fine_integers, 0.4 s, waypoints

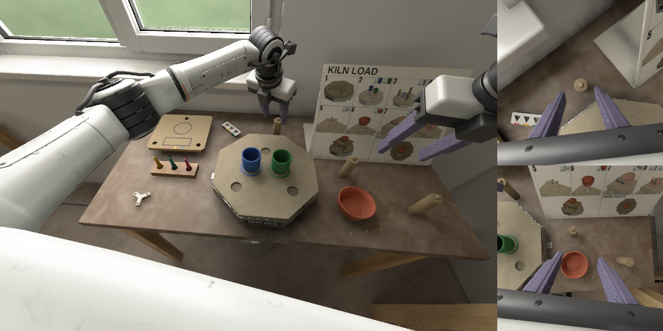R 464 -243 236, 30 -1 -95, -5 -100 -1, 68. L 665 40 121, 34 -14 -93, -37 -93 0, 56. Base. Camera 142 16 523, 59 13 -80, 22 -98 0
46387,-24307,23570,-31020,772,-4842,6834,66459,4037,12070,29610,-5750,5663,5634,0,0,0

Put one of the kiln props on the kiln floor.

46435,-27620,23762,-31140,1326,-4842,6834,66758,3888,11572,29558,-5738,5738,5634,0,3,3
